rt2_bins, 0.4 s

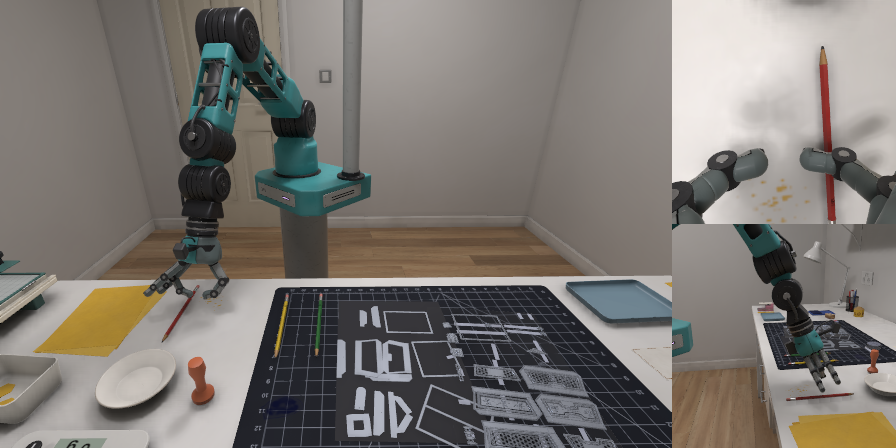R 516 291 42, 32 19 -93, 70 -71 10, 19, tips 0 -17 108, 19 86 109, 0 16 109, -19 81 113. Camera 704 866 441, -65 -64 -41, -70 71 -1

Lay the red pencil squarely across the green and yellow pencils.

0 144 104 109 128 130 129 210 128 128 128 128 128 128 128 128 128 128 128 128
